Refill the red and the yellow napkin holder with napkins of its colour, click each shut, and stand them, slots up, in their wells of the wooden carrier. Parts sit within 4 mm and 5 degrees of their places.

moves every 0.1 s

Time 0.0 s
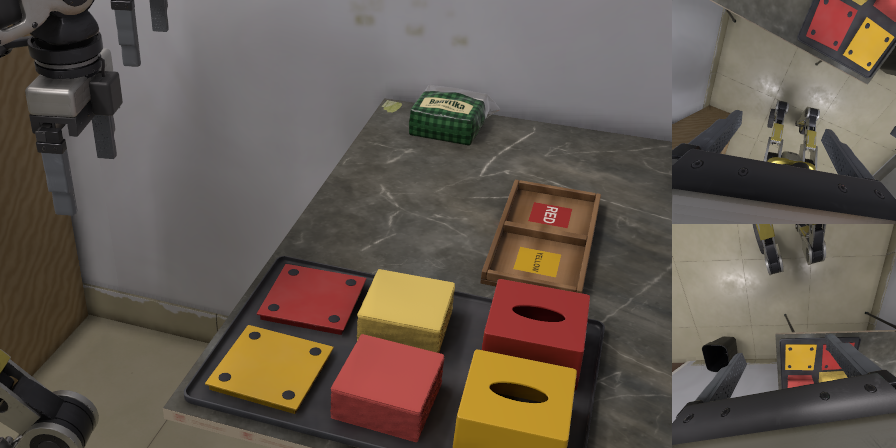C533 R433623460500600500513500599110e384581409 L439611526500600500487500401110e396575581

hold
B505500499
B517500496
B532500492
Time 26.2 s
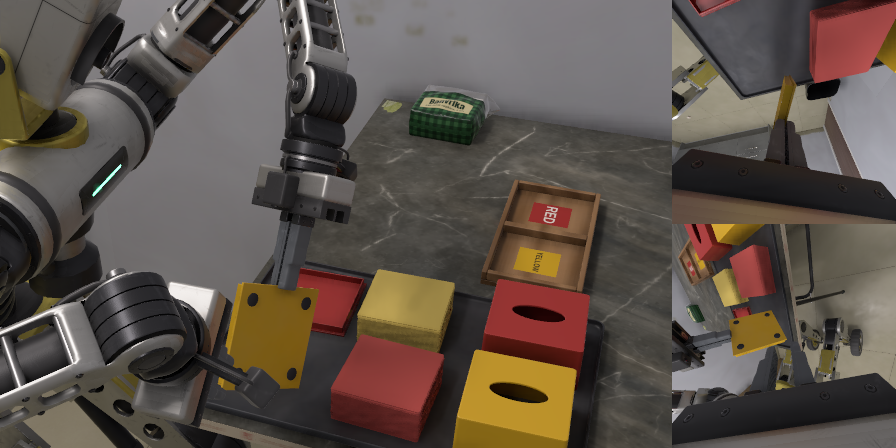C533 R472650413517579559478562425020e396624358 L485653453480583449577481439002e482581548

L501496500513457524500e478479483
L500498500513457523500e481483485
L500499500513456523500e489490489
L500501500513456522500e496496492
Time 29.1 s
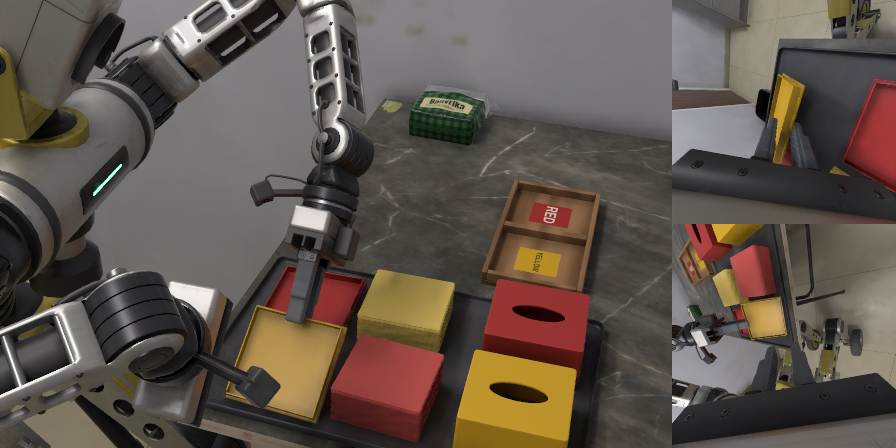C533 R472650414517579559478562425020e396624358 L489674463476572435526569567020e491594557

L504528513497500501500
L503526509
L502520505
L502514503501500500500
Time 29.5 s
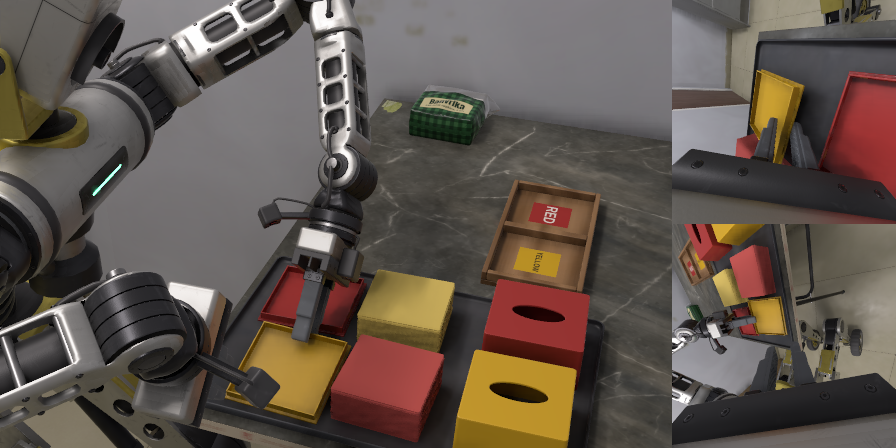C533 R472650413517579559478562425020e396624358 L490684466475571434526571566020e495603561

L502509504503500499500
L502505505506500498500
L502502505508500497500
L502501505508500497500
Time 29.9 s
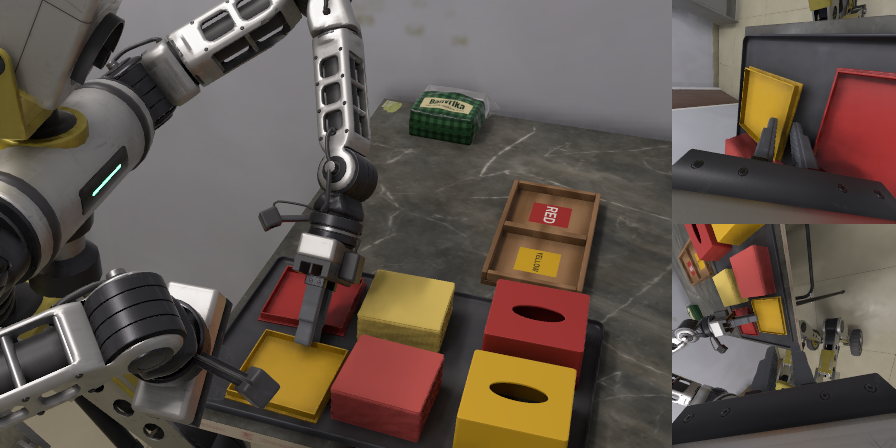C533 R472650413517579559478562425020e396624358 L491686468477577440528564572020e494599557

L501500503505500498500
hold
hold
hold
L503492505
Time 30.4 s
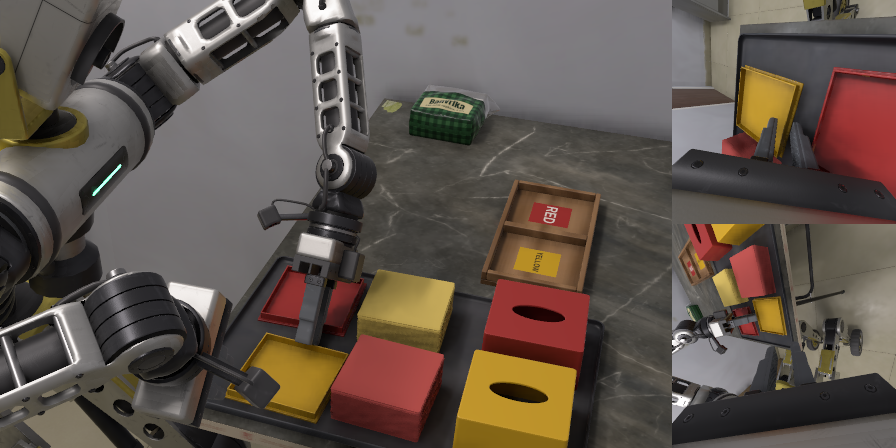C533 R472650413517579559478562425020e396624358 L491686469478579442528562573020e493596555

L508484510502500500500
L516480514507500499500e488486507
L524479514512500498500e490485499
L531479514518500498500e493486487
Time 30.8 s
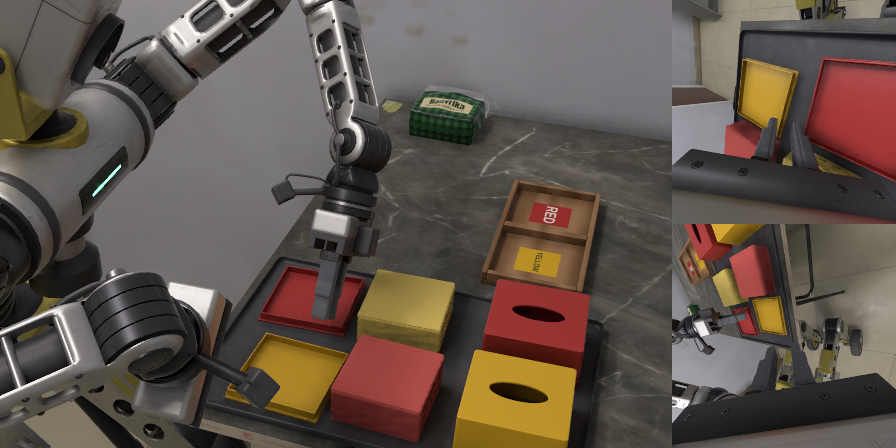C533 R472650413517579559478562425020e396624358 L498678474479584450529554579020e489591557

L536480513523500498500e497488477
L538482512526499497500e502494470
L538483511525499497540e506500467
L535488510522500498540e509506468
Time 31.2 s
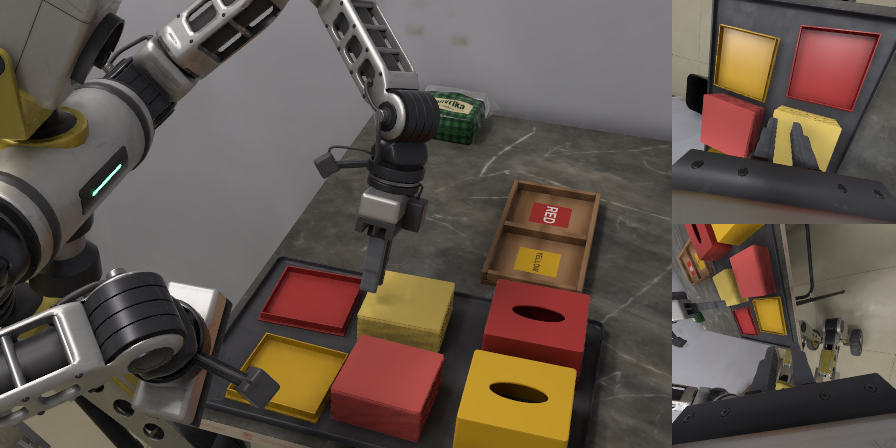C533 R472650413517579559478562425020e396624358 L513670479483597481530523593032e489589546

L529494508519500498540e510510471
L519501506515500498540e508510478
L510506503510500499539e506509484
L504506501505500499500e503505492
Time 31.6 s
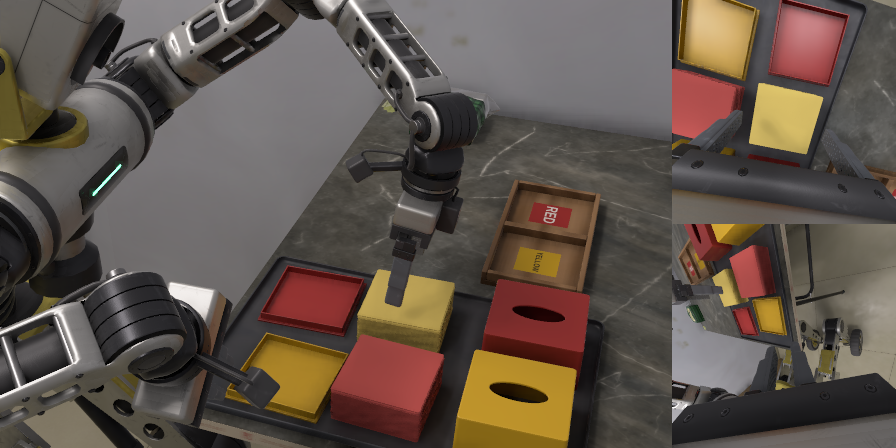C533 R472650413517579559478562425020e396624358 L522670481485599503530501595110e492593537

hold
R500500500
hold
L500501500
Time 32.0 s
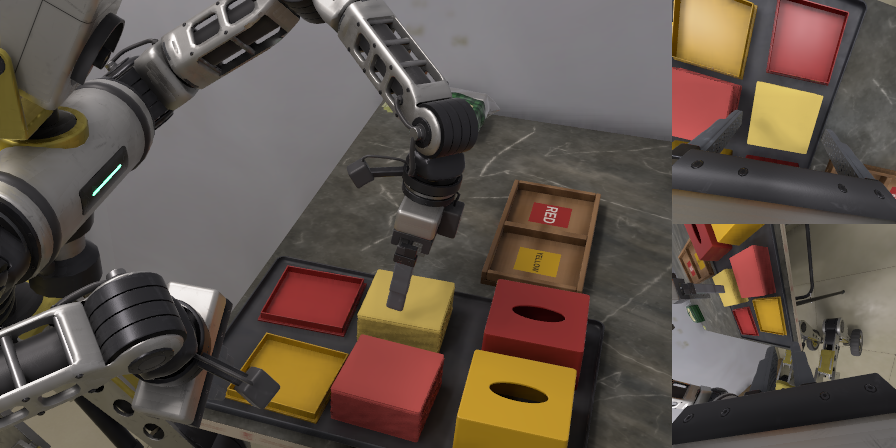C533 R472650413517579559478562425020e396624358 L522670481486599505530500595110e492593536

L501510501e505508503
L501520501500499501500e510516505
L501526501e512520506
L500525500e511520505
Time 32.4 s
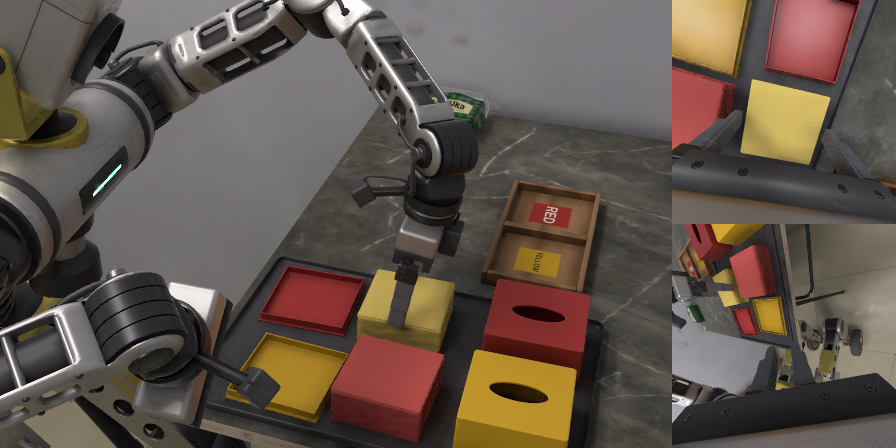C533 R472650413517579559478562425020e396624358 L523679482485599505529500596110e496598537

L500521500e509517504
L500515500e506512503
L500508500
hold
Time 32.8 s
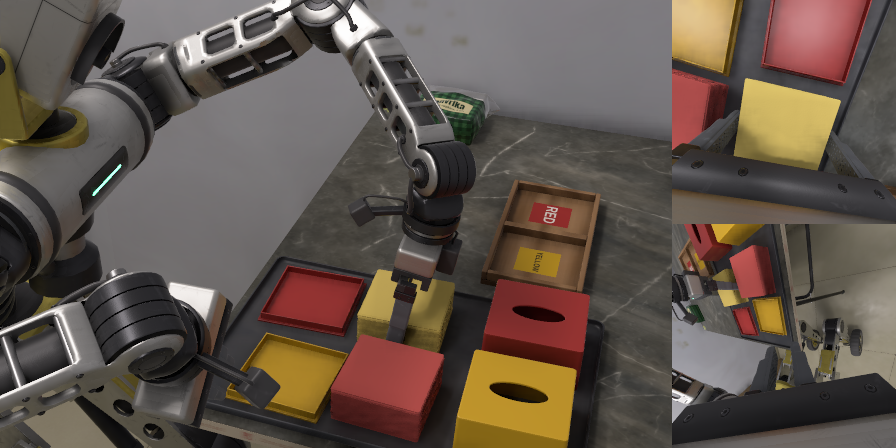C533 R472650413517579559478562425020e396624358 L523684482485599505529500596110e498604538

hold
L500500500499500500492
hold
L500500500500500500492
hold
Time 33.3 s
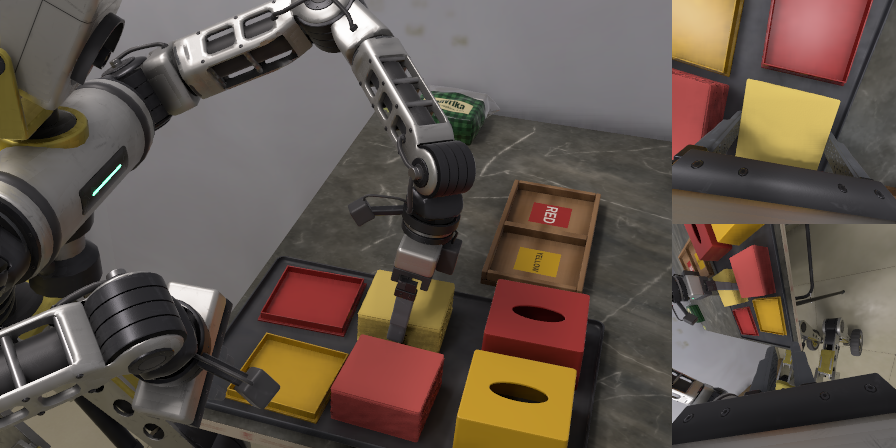C533 R472650413517579559478562425020e396624358 L523684482485599504529501596100e499604539

L500500500500500500494
hold
hold
hold
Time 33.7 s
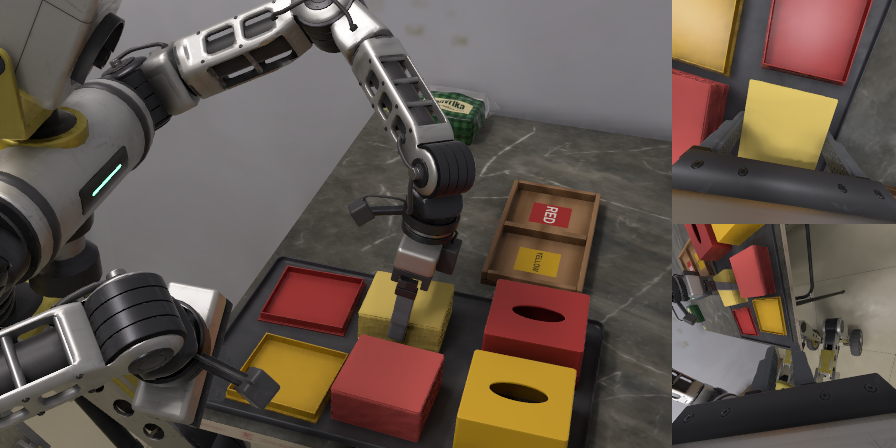C533 R472650413517579559478562425020e396624358 L523684482485599504529500596096e498604539

L499488499
L497475498
L490467492
L480469486500501500500
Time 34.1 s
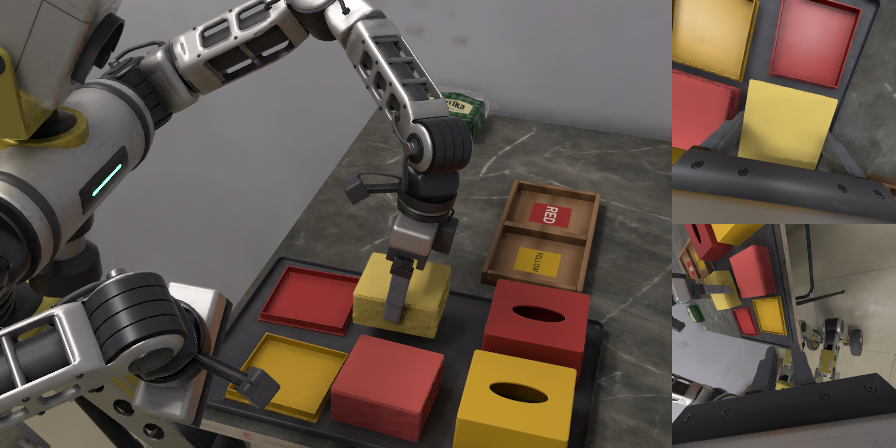C533 R472650413517579559478562425020e396624358 L520674480486599504529501596096e497600539

L467475477500502500500
L458483471500503500500
L452491466501503500500
L451497465500503500500
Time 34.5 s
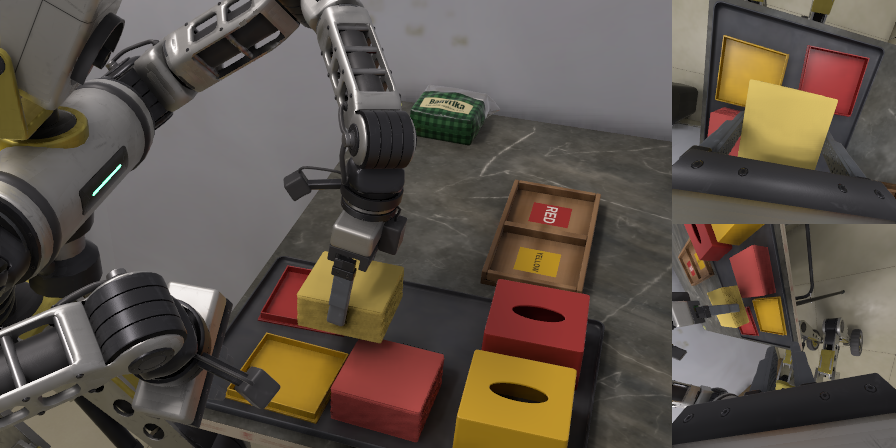C533 R472650413517579559478562425020e396624358 L501668467486599505533500594096e492593533

L453502467500503501500e489491472
L459506472500503501500
L472510480
L484512489
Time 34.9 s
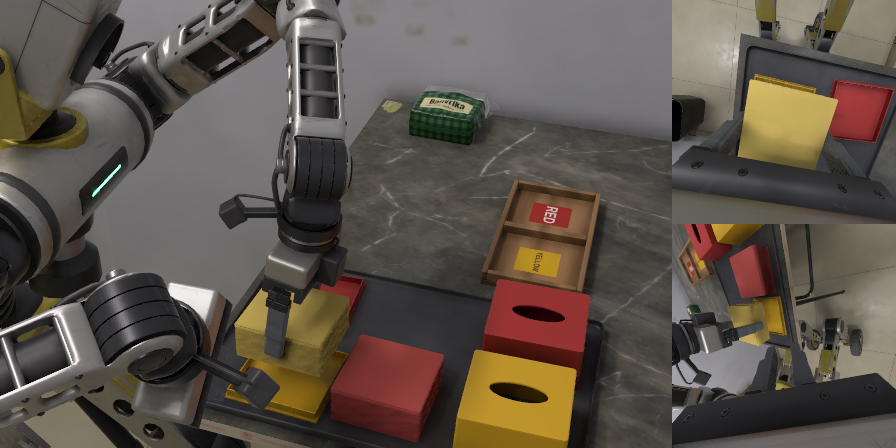C533 R472650413517579559478562425020e396624358 L487671457486599506536500593096e488591522

L494509496
hold
hold
hold
L500508500
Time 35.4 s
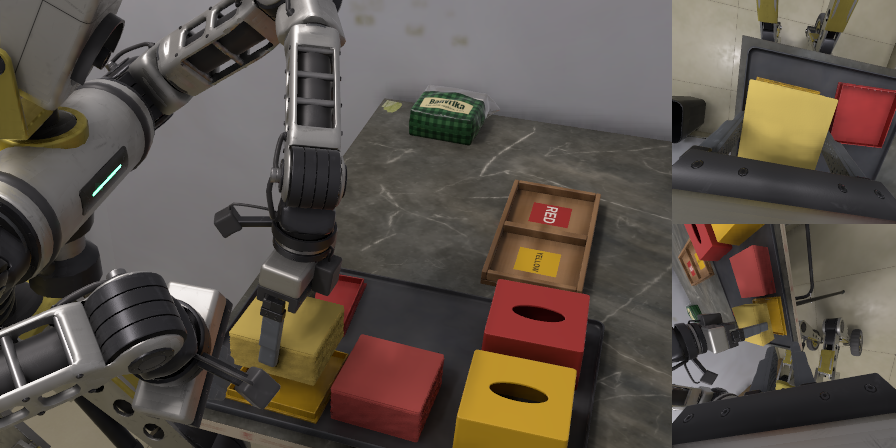C533 R472650413517579559478562425020e396624358 L486672456486599505536500593096e488592521

L500517500499500499500
L500521500
L500519500
L500515500
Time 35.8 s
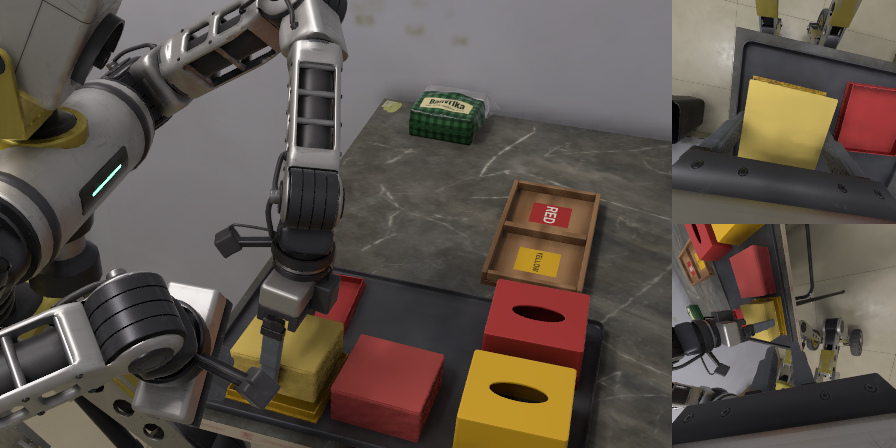C533 R472650413517579559478562425020e396624358 L486680456486599505536501593096e490595519

L500510500500500500514
L500505500
hold
hold
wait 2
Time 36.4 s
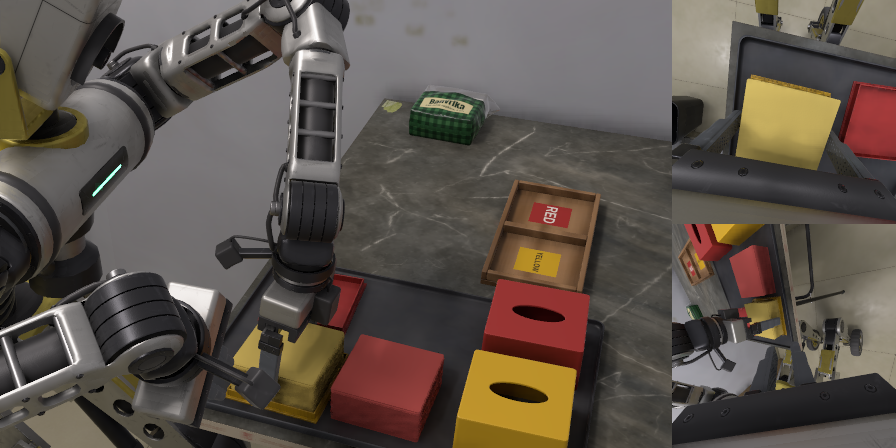C533 R472650413517579559478562425020e396624358 L486683456486599505536501593110e491596518

L502490500
L504480499
L511476497
L520478494
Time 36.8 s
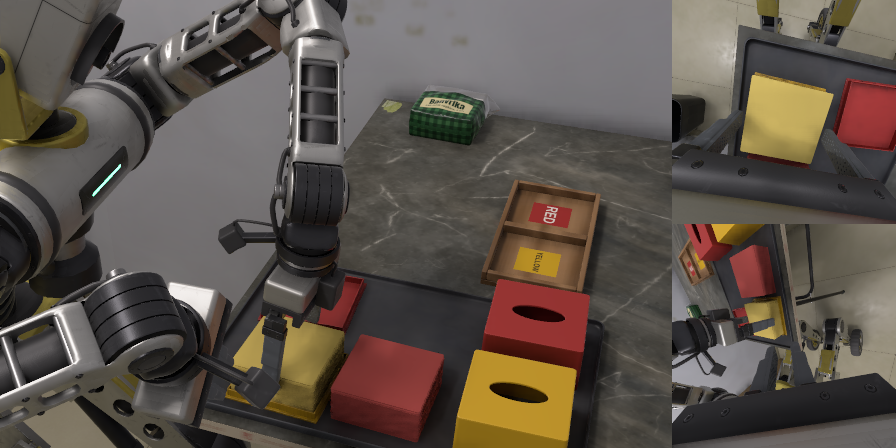C533 R472650413517579559478562425020e396624358 L488676456487599505536501593110e490594520

L532483490
L541488487
L545493486
L544497487
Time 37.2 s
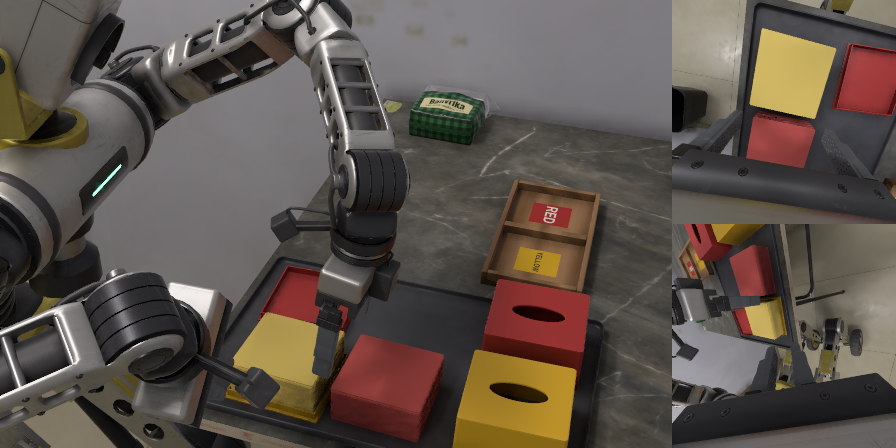C533 R472650413517579559478562425020e396624358 L501670451486599505536501593110e492599515

L535500490
L524501493
L512500497
L504500499
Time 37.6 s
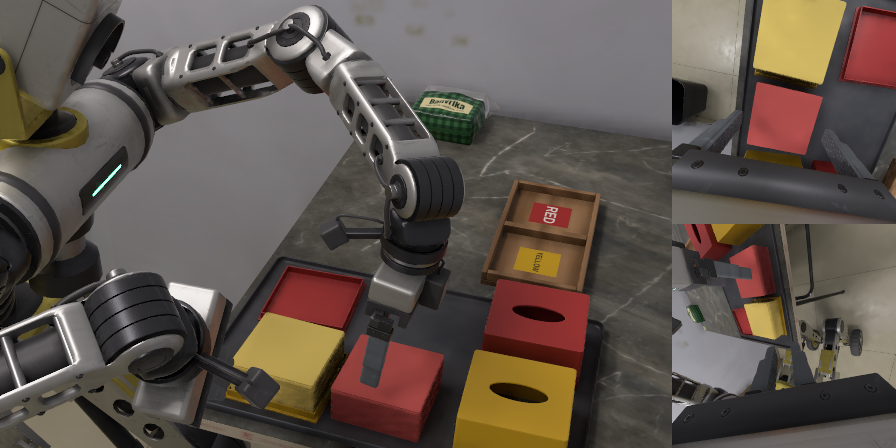C533 R472650413517579559478562425020e396624358 L515670447486599505536501593110e492605510

hold
hold
hold
L501510500501501500500
L501520499
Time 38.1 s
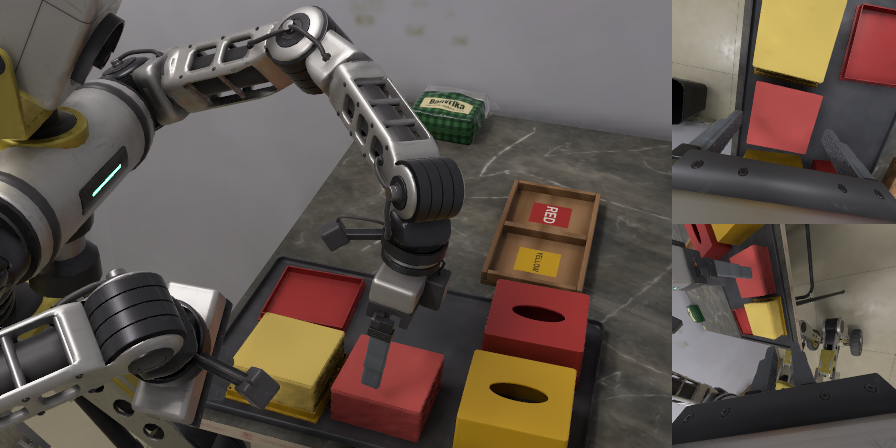C533 R472650413517579559478562425020e396624358 L515671447487599505537500593110e493606509

L500526499
L500525500
L500522500
L500516500
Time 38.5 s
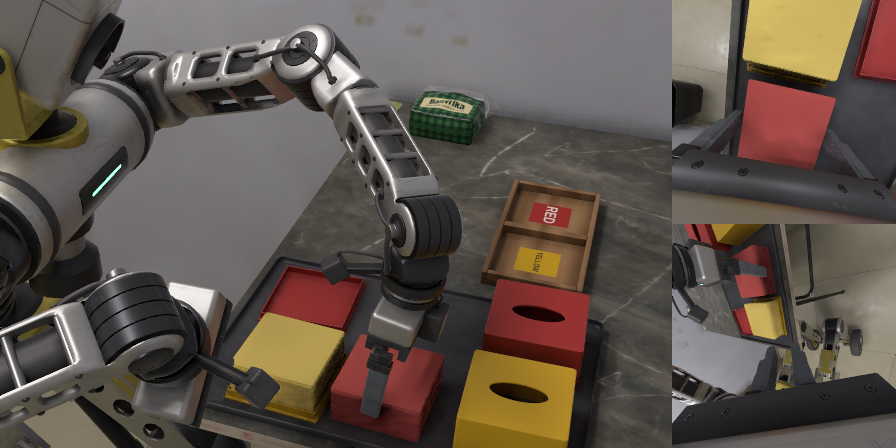C533 R472650413517579559478562425020e396624358 L515682447486599506537500593110e494611508

L500508500
hold
L500500500
L500500500500500500492
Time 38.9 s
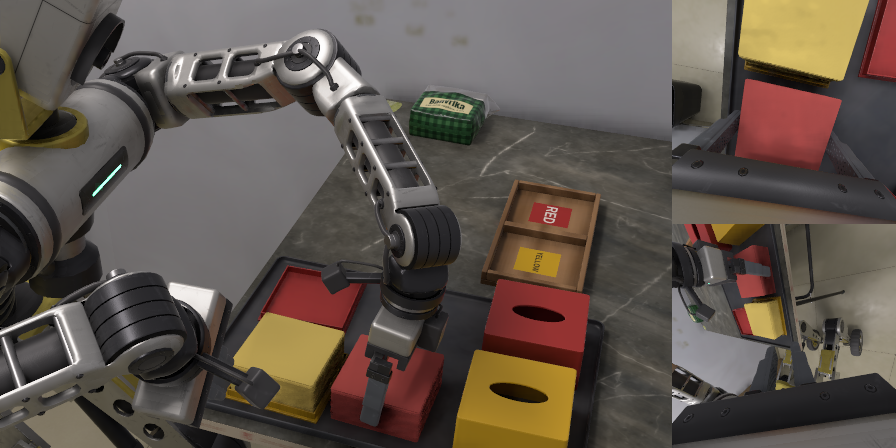C533 R472650413517579559478562425020e396624358 L515684447486599506537500593110e494612508

hold
L500500500500500500492
hold
hold
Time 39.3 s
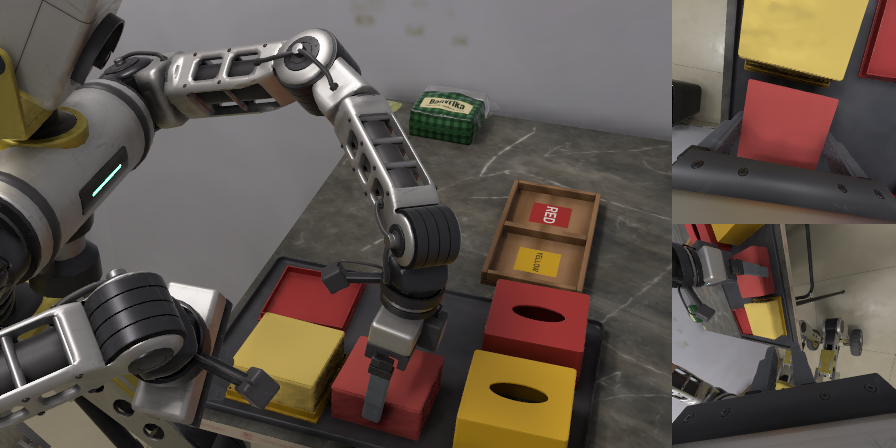C533 R472650413517579559478562425020e396624358 L515684447486599506537500593098e494612508

L500500500500500500497
hold
hold
L500488500e497492499
L499476501e495485501
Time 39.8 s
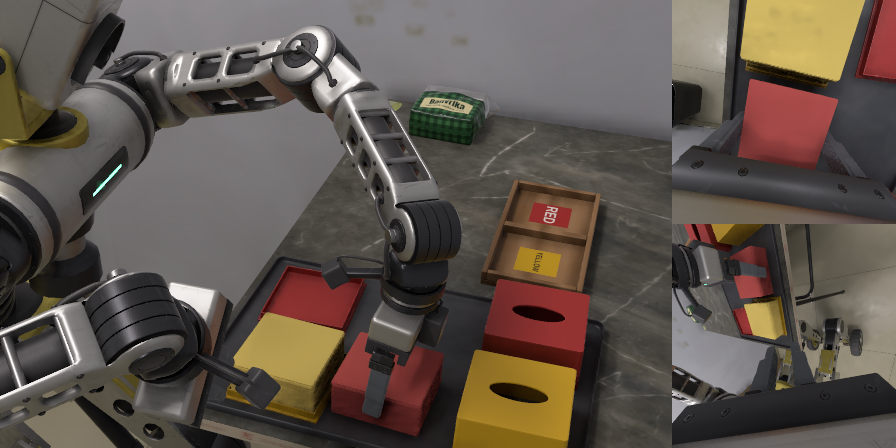C533 R472650413517579559478562425020e396624358 L515681447486599506537500593096e494611508

L497468506500502500500
L494468512500505501500
L490472521500513500500
L486478528500521500500
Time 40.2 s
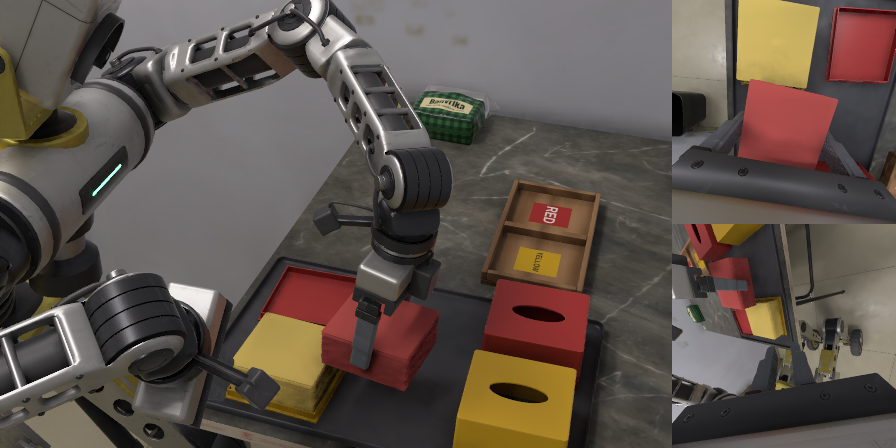C533 R472650413517579560478562425020e396624358 L512668454488599508549500587096e493602514

L483485533500527500500
L483492535500530500500
L483498535500532501500
L484501535501532501500
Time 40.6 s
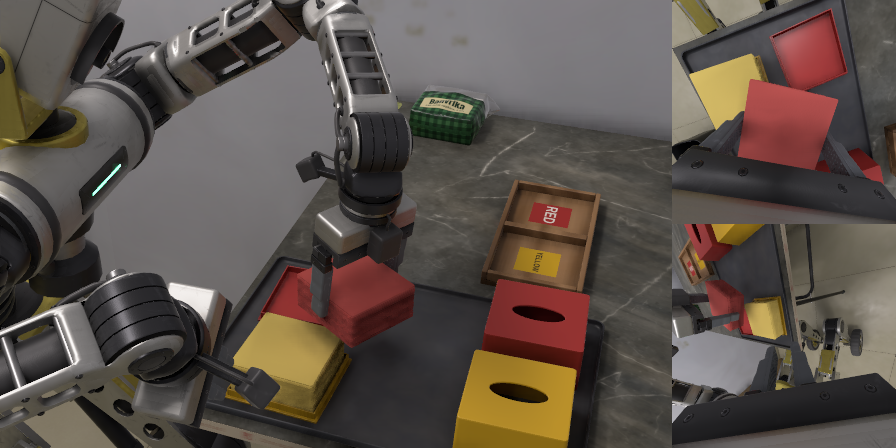C533 R472650413517578560478562425020e396624358 L505666469492599512582500557096e493596529

L484502535501532500500e498493531
L483503535500532500500e497494532
L483504534500532500500
L484505533500531500500
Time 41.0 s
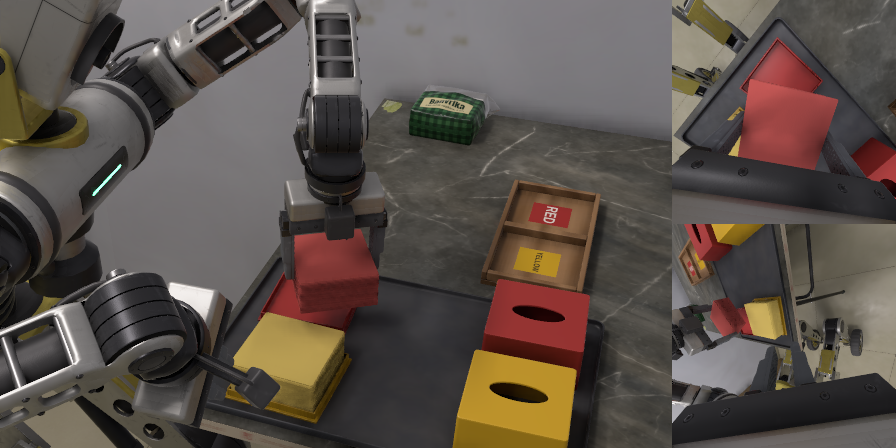C533 R472650413517578560478562425020e396624358 L498667483499599514599499513096e493594543

L485507531501530501500
L487509528501528501500
L491511519501522500500
L495511510500515500500
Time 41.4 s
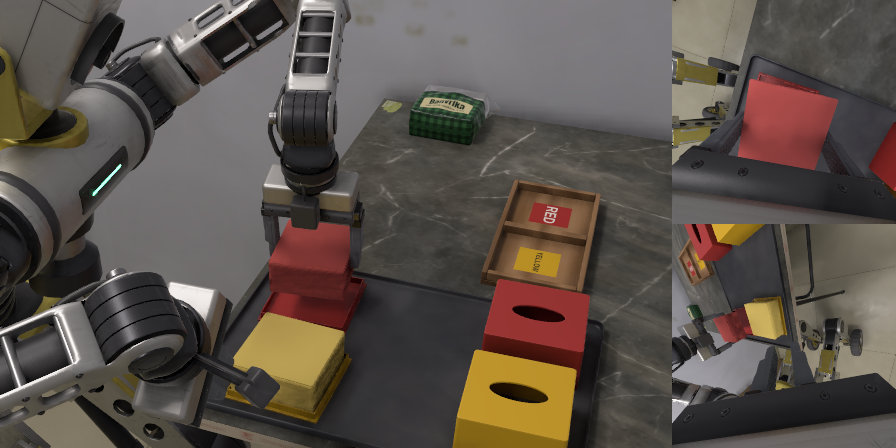C533 R472650413517579559478562425020e396624358 L493671493504599515597499476096e493596554

L498507504500508501500
hold
L500500500
hold
L500501500
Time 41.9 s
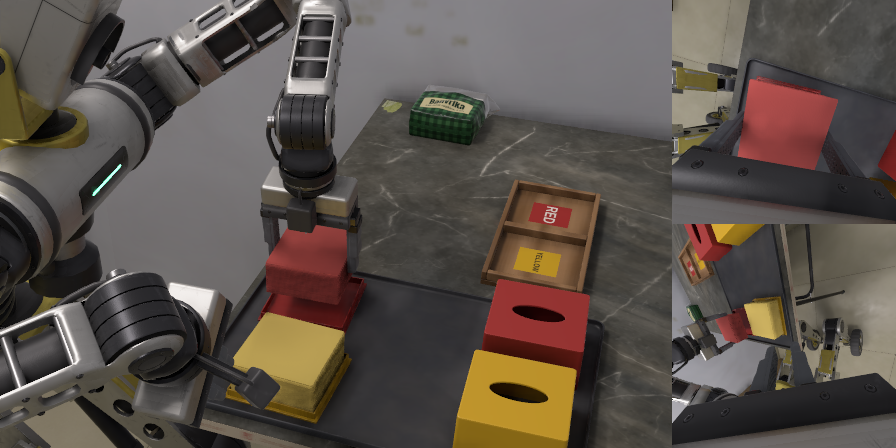C533 R472650413517579559478562425020e396624358 L493672494504599514596500472096e493597555

L500509500e501500498
L500517501
L500520501
L500519500499500500500
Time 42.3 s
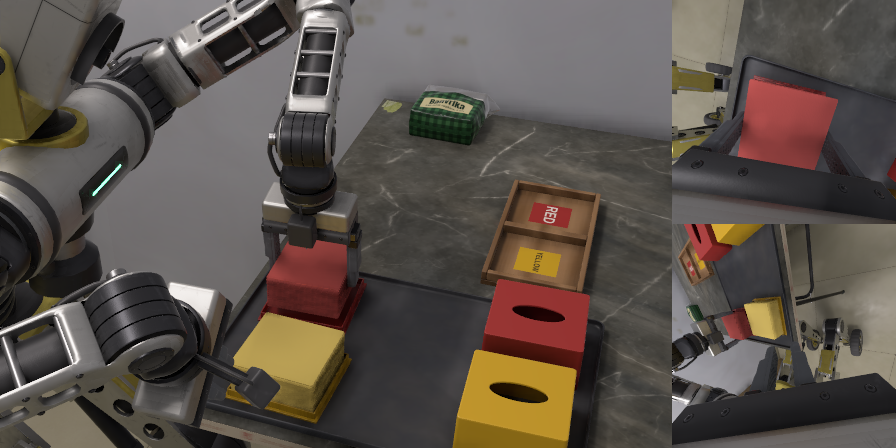C533 R472650413517579559478562425020e396624358 L493679494504599514596500472096e494599554

L500515500
L499510500500500500514
L500505500
hold
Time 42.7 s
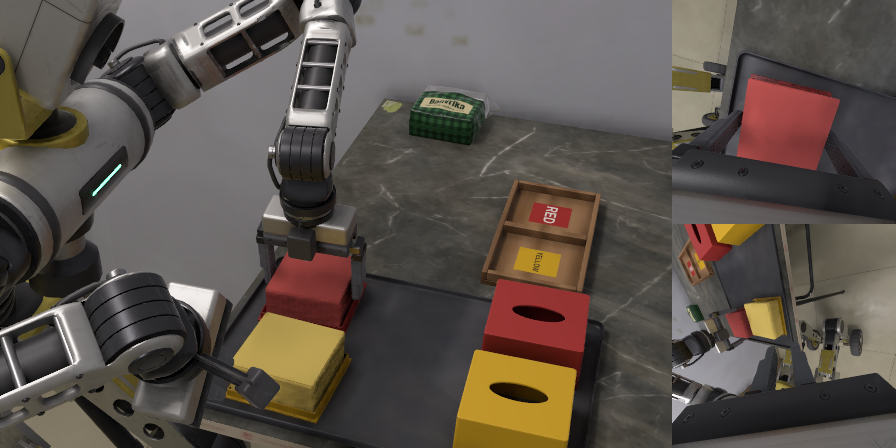C533 R472650413517579559478562425020e396624358 L493683494504599514596500472110e496601553

hold
hold
hold
L500486500
L500472500
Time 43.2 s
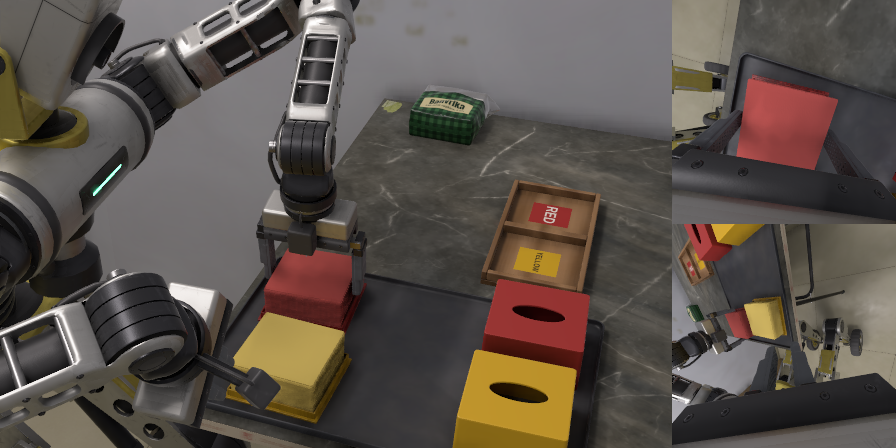C533 R472650413517579559478562425020e396624358 L493679494504599514596500472110e495600554

L503463499500502500500
L508463499501505500492e490486505
L519470497502510499500e494490500
L530480495503515499492e500498495
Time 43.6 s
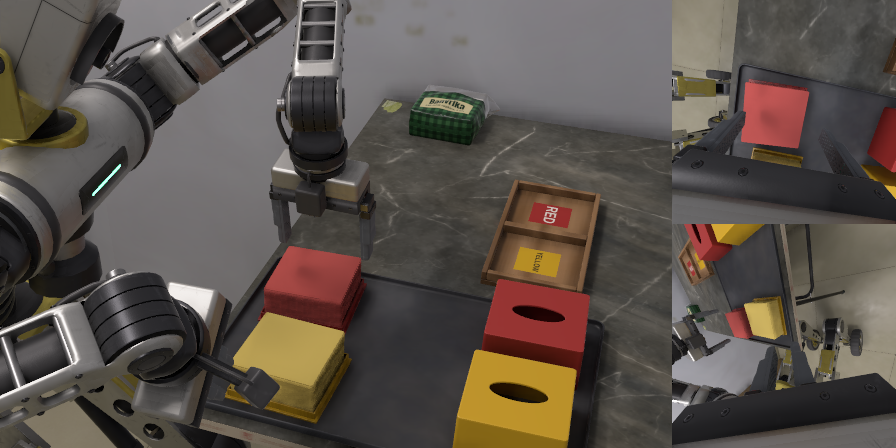C533 R472650413517579559478562425020e396624358 L499665493506599515593500462097e492595556

L540491493503521498500e506505490
L546499492504526497492e508509488
L548504491504529497500e509510487
L548505491504530496492
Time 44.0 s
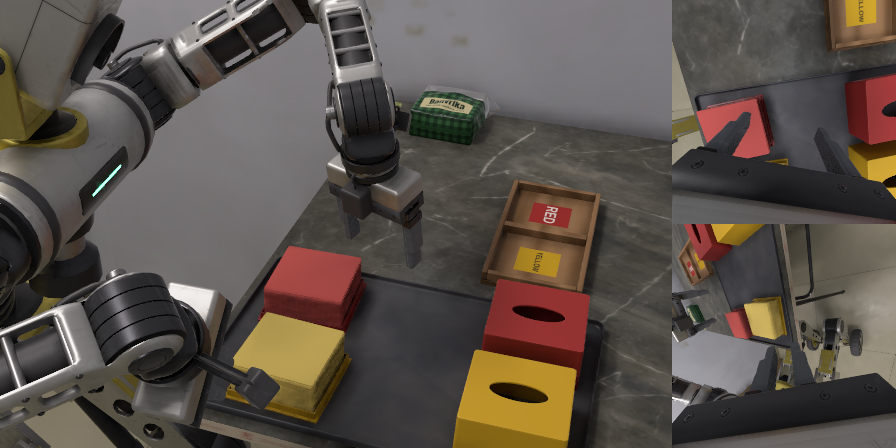C533 R472650413517579559478562425020e396625358 L518665489515598516572500430081e495598551

L548504491504531495500
L548504491503531495492
L547504490502531495500
L547504490502531494492
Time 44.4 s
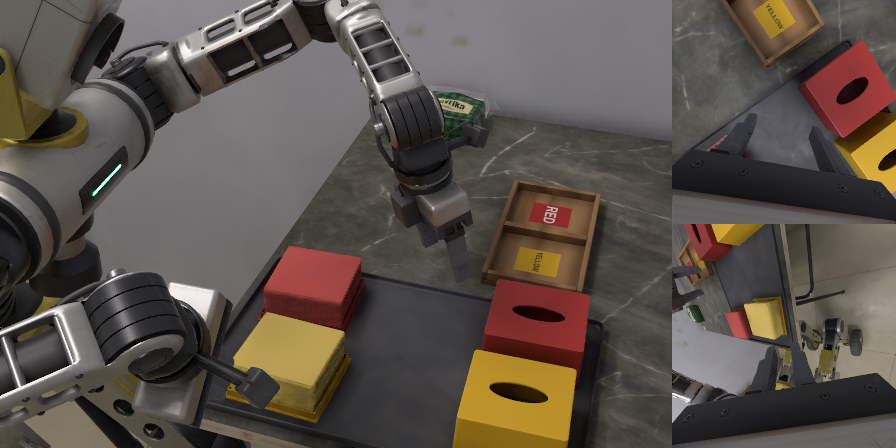C533 R472650413517579559478562425020e396624358 L538666485528596510534500406065e498604548

L547504489501532494500
L547504489500532494497
L545503489500530494500
L541503489500528494500e505513494
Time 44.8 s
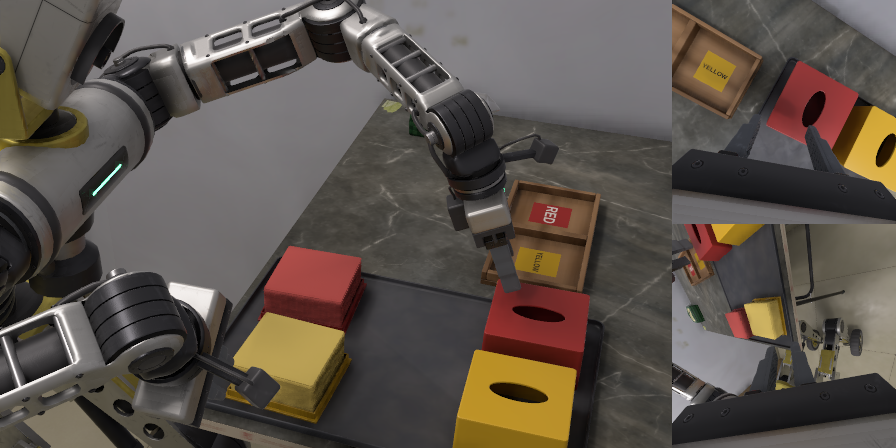C533 R472650413517579559478562425020e396624358 L557668481536593497491500400062e501610546

L533503490499523495500e504510494
L524502493499516496500
L512501497499509497500
L504500499
